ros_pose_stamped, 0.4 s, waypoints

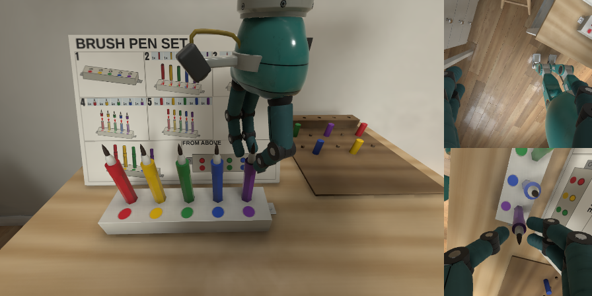R 331 -146 137, 0 0 -100, 100 -4 0, 20, tips 0 -19 146, 12 18 147, -12 19 147. L 313 358 418, 0 -1 -100, 1 -100 1, 126, tips 0 75 145, 12 -74 147, -12 -74 147. Base. Head -24 37. Camera 188 -35 277, 73 -33 -60, -41 -91 0
right_pose: {position: {x: 0.3309, y: -0.1463, z: 0.1369}, orientation: {x: -0.723, y: -0.691, z: 0.003, w: 0.000}}
right_gripper: {position: 0.0204}
right_thumb: {thumb_x: 0.0000, thumb_y: -0.0192, thumb_z: 0.1456}
right_index: {index_x: 0.0115, index_y: 0.0181, index_z: 0.1465}
right_middle: {middle_x: -0.0115, middle_y: 0.0185, middle_z: 0.1467}
left_pose: {position: {x: 0.3133, y: 0.3577, z: 0.4182}, orientation: {x: 1.000, y: 0.003, z: 0.001, w: 0.003}}
left_gripper: {position: 0.1261}
left_thumb: {thumb_x: 0.0000, thumb_y: 0.0751, thumb_z: 0.1455}
left_index: {index_x: 0.0115, index_y: -0.0741, index_z: 0.1465}
left_middle: {middle_x: -0.0115, middle_y: -0.0741, middle_z: 0.1465}
base: {forward: 0.0000, left: 0.0000, turn_left: 0.000}
head: {pan: -0.420, tilt: 0.640}

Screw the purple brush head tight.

right_pose: {position: {x: 0.3316, y: -0.1483, z: 0.1370}, orientation: {x: -0.364, y: -0.931, z: 0.005, w: 0.001}}
right_thumb: {thumb_x: 0.0000, thumb_y: -0.0186, thumb_z: 0.1455}
right_index: {index_x: 0.0115, index_y: 0.0176, index_z: 0.1465}
right_middle: {middle_x: -0.0115, middle_y: 0.0188, middle_z: 0.1462}
base: {forward: -0.0001, left: -0.0002, turn_left: 0.000}
